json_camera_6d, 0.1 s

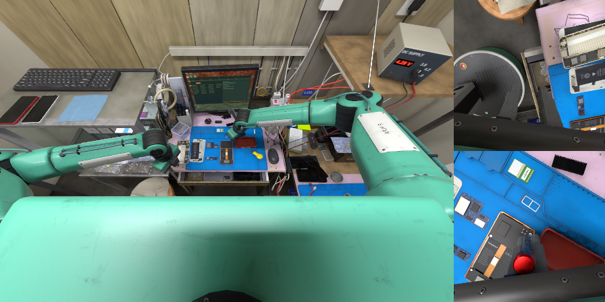R 35 -77 850, -19 29 94, 76 -56 33, 6. L -238 75 683, 0 50 87, 41 -79 45, 26. Base. Head 0 60. Camera 765, 0 -50 -87
{"right": {"position": [0.035, -0.077, 0.850], "rotation": [-0.619, -0.777, 0.112, 0.761, -0.559, 0.328], "gripper": 0.006}, "left": {"position": [-0.238, 0.075, 0.683], "rotation": [-0.910, -0.361, 0.202, 0.414, -0.790, 0.452], "gripper": 0.026}, "base": [0.000, 0.000, 0.000], "head": [-0.001, 1.049]}

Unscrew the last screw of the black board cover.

{"right": {"position": [0.035, -0.075, 0.852], "rotation": [-0.622, -0.773, 0.123, 0.761, -0.560, 0.328], "gripper": 0.000}, "left": {"position": [-0.238, 0.075, 0.683], "rotation": [-0.910, -0.361, 0.203, 0.414, -0.790, 0.453], "gripper": 0.026}, "base": [0.000, 0.000, 0.000], "head": [-0.001, 1.049]}
